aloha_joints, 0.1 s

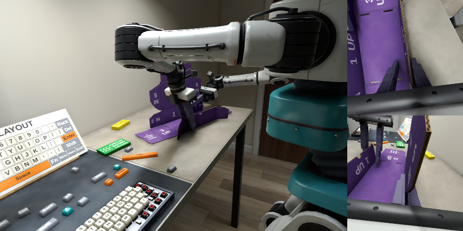R joints 54 27 -56 51 -52 68 -92, 587 -51 49, 5 94 -34, 100 -5 1, 3. L joints 92 34 -106 97 -80 60 -34, 463 69 31, -2 -31 -95, -100 5 0, 35. Torso joints 329. Base. Camera -109 683 367, 69 -64 -33, -69 -72 -4
[1.603, 0.594, -1.847, 1.694, -1.392, 1.042, -0.599, 0.27, 0.942, 0.465, -0.976, 0.890, -0.911, 1.185, -1.601, 0.02, 0.329, 0.000, 0.000, 0.000]

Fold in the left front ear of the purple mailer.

[1.582, 0.655, -1.832, 1.713, -1.376, 1.018, -0.654, 0.27, 0.952, 0.471, -0.997, 0.909, -0.940, 1.166, -1.571, 0.00, 0.329, 0.000, 0.000, 0.000]
